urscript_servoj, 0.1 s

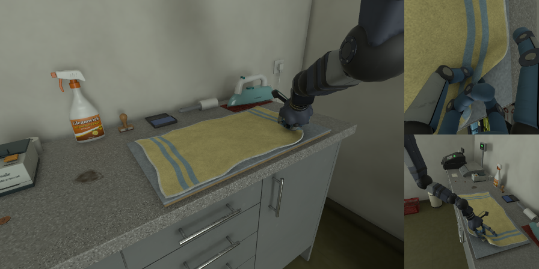R joints 16 6 70 10 -36 91, 440 -172 939, 56 -30 -78, -43 -90 3, 1, tips 0 -7 146, 86 0 147, 0 10 144, 21 0 94. Torso joints 641. Base. Camera -193 299 1267, 88 -18 -43, -22 -97 -5
servoj([0.2749, 0.0986, 1.2136, 0.1683, -0.6329, 1.5843])
rq_move(253)
set_thumb([0.000, -0.007, 0.146])
set_index([0.086, 0.000, 0.147])
set_middle([0.000, 0.010, 0.144])
set_ring([0.021, 0.000, 0.094])
set_torso([0.641])
set_base([0.000, 0.000, 0.0000])

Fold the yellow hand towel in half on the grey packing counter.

servoj([0.2729, 0.0930, 1.2375, 0.1653, -0.6506, 1.5785])
rq_move(255)
set_middle([0.000, -0.002, 0.137])
set_ring([0.021, 0.000, 0.095])
